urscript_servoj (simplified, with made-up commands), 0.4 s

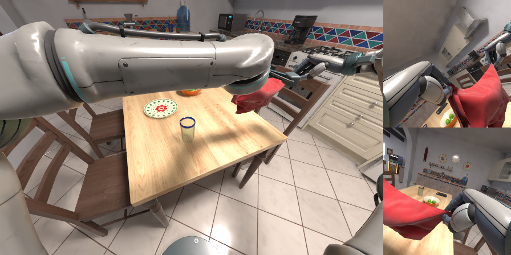R joints 98 67 118 59 -37 -85 10, 620 -417 334, 27 53 -81, 88 20 43, 0, tips 16 46 119, 21 57 122, 4 54 122, -13 52 120, -28 54 107. L joints 150 7 70 92 50 54 -104, 539 -196 408, 65 -29 -71, -65 28 -71, 0, tips 17 -46 118, 22 -59 122, 4 -55 122, -12 -53 120, -28 -55 107. Torso joints 649. Camera 133 -3 540, 73 -3 -69, -4 -100 0
right: servoj([1.7156, 1.1687, 2.0676, 1.0320, -0.6392, -1.4843, 0.1689])
right: rq_move(255)
right: set_thumb([0.016, 0.046, 0.119])
right: set_index([0.021, 0.057, 0.122])
right: set_middle([0.004, 0.054, 0.122])
right: set_ring([-0.013, 0.052, 0.120])
right: set_little([-0.028, 0.054, 0.107])
left: servoj([2.6094, 0.1238, 1.2278, 1.6021, 0.8768, 0.9418, -1.8123])
left: rq_move(255)
left: set_thumb([0.017, -0.046, 0.118])
left: set_index([0.022, -0.059, 0.122])
left: set_middle([0.004, -0.055, 0.122])
left: set_ring([-0.012, -0.053, 0.120])
left: set_little([-0.028, -0.055, 0.107])
set_torso([0.649])

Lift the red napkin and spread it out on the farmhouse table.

right: servoj([1.7349, 1.1515, 2.1621, 1.0336, -0.7631, -1.4270, -0.0044])
right: set_thumb([0.017, 0.052, 0.116])
right: set_index([0.021, 0.049, 0.119])
right: set_middle([0.004, 0.055, 0.121])
left: servoj([2.6543, 0.0386, 1.2046, 1.5836, 0.9520, 1.0942, -1.8309])
left: set_thumb([0.018, -0.057, 0.113])
left: set_index([0.021, -0.046, 0.118])
left: set_middle([0.005, -0.052, 0.120])
left: set_little([-0.028, -0.054, 0.107])
